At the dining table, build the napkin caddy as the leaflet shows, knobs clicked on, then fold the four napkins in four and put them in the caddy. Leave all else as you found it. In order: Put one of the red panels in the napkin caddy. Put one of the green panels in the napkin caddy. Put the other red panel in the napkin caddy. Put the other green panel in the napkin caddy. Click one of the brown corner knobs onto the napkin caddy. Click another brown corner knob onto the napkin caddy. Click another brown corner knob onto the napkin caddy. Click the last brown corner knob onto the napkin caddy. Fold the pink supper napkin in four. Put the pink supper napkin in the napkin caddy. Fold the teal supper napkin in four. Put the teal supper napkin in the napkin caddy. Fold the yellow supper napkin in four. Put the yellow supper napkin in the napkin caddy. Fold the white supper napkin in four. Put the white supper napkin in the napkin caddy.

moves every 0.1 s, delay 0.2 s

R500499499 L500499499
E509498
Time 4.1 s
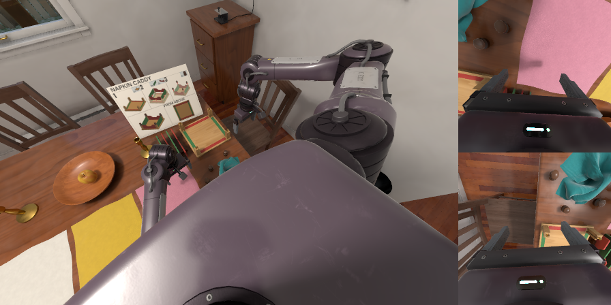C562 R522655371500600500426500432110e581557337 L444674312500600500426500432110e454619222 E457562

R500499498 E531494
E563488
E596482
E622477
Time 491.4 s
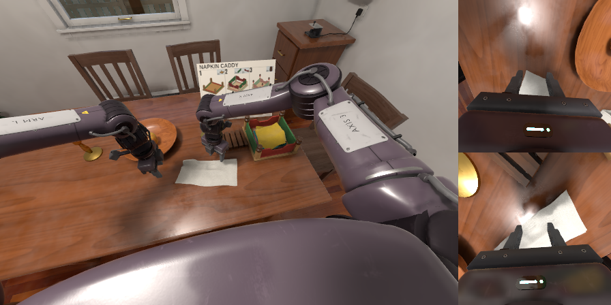C556 R487655347500600499585499448057e548550322 L430642322500600501480499598049e388539270 E488556

R492503499501484500500 L492497486
R492503499501483501503 L492497487
R492503499500483501500 L493497487
R493503499500484500500 L493497486
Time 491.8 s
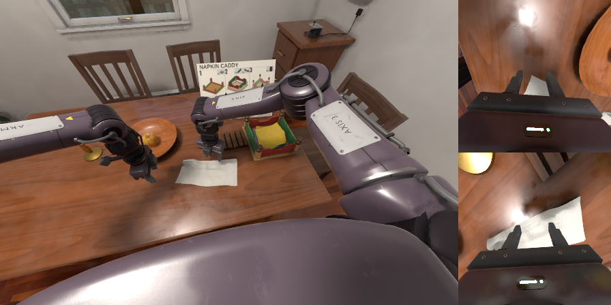C556 R483656347500600500596500472061e543550322 L426641316500600501480499598049e384539264 E488556

R494504499500484500500e485497495 L492498485
R494505499500485500500e485499496 L492498485
R495507499500489500500 L492498485
R497509499500494500500 L492498486
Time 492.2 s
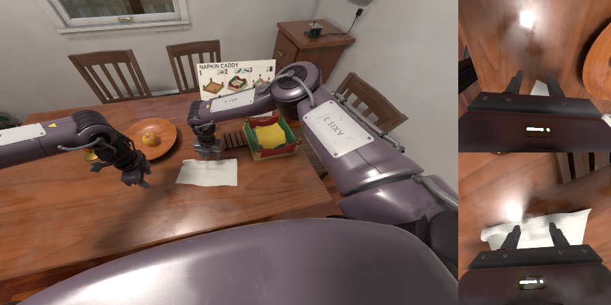C556 R479658347500600500600500496061e537549320 L422640310500600501480499598049e380539258 E488556

R499510499 L493499487e496498490
R501511499 L494499488
R502508499 L496499491
R502505499 L498499495
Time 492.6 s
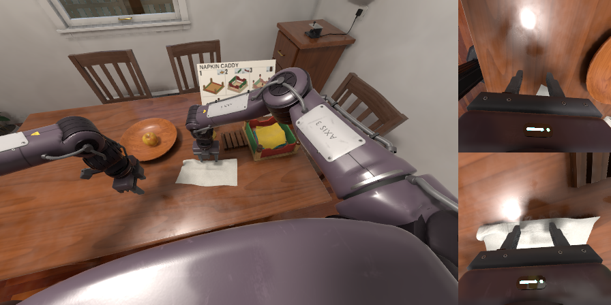C556 R478663347501600500600499501061e535552320 L419640305500600501480499598049e377539252 E488556

L500499497
hold
hold
hold
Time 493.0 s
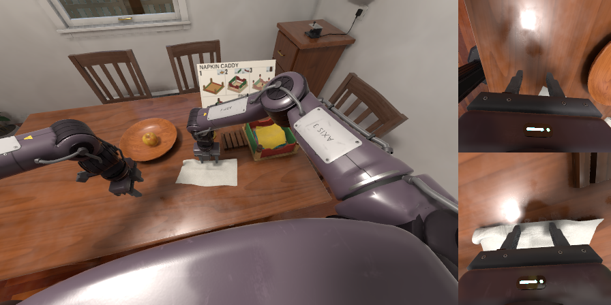C556 R478665347501600500600499501061e534553320 L418640304500600501480499598049e377539250 E488556

hold
hold
L501499500
R502499499
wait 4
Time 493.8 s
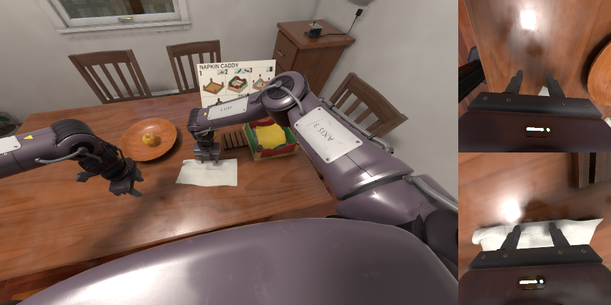C556 R478664347501600500600499501061e535553320 L418640304500600501480499598049e377539250 E488556

R501501500
R501502502
R501503501
R501502500
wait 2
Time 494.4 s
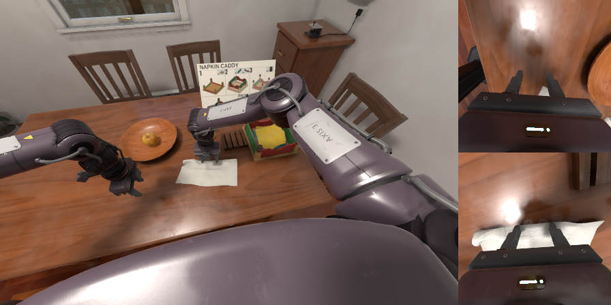C556 R478666348501600500600499501061e534554319 L418640304500600501480499598049e377539250 E488556

R501501499
hold
R502501499
hold
R502502499
hold
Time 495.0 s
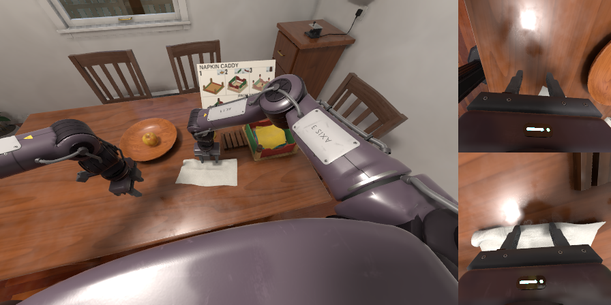C556 R478666348500600500600500501061e534554320 L418640304500600501480499598049e377540251 E488556

hold
R502502499500500500493
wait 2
R501501499
R501501499500500500492
hold
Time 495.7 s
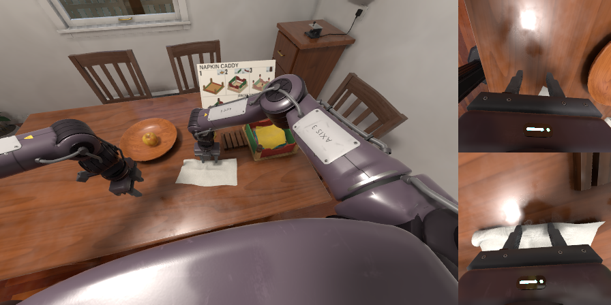C556 R478666348500600500600500501054e534554320 L418640304500600501480499598049e377540251 E488556

R502502498500500500490
R502502498500500500490
R502502498500500500493
hold
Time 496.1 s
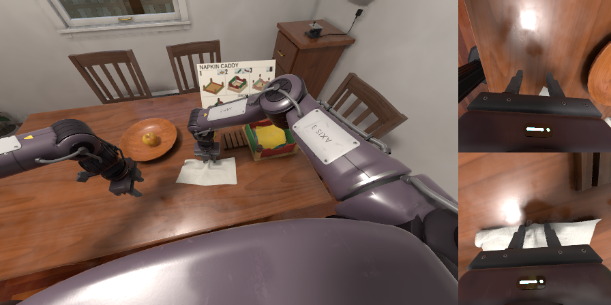C556 R478666348500600500600500501037e534555320 L418640304500600501480499598049e377539251 E488556

R502502499500500500490
R502502499500500500490
R502502499500500500493
hold
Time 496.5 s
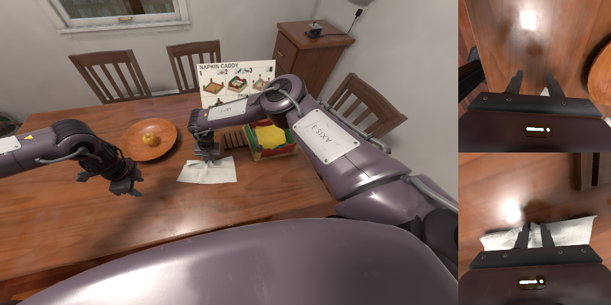C556 R478666348500600500600500501021e534555320 L418640304500600501480499598049e377539251 E488556

hold
hold
R501502498500500500510
hold
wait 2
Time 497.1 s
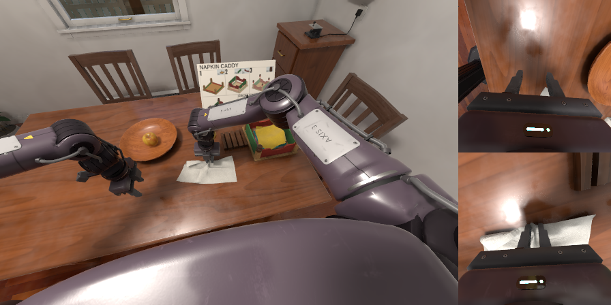C556 R478666348500600500600500501015e534555320 L418640304500600501480499598049e377539251 E488556

R502502499500500500510
hold
R502502499500500500510
hold
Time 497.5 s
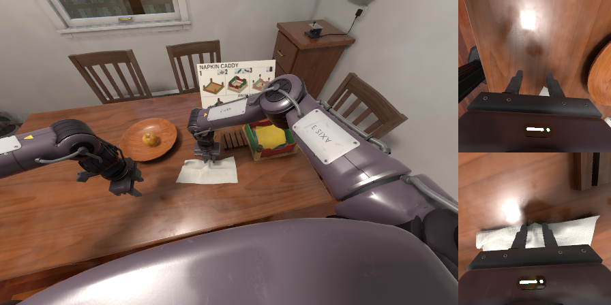C556 R478666348500600499600500501035e534555320 L418640304500600501480499598049e377539251 E488556

R502502498500500500511
hold
R501503498501500500508
hold
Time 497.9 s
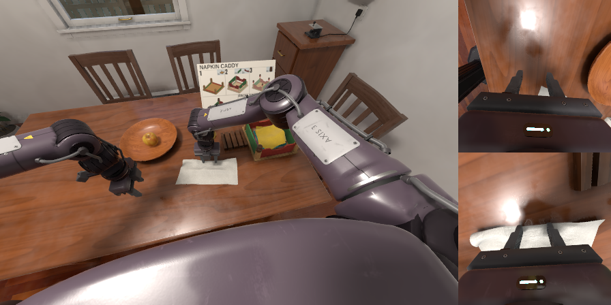C556 R478666348500600499600500501055e534555320 L418640304500600501480499598049e377539251 E488556

R501502498
hold
hold
R501498499
R502497499
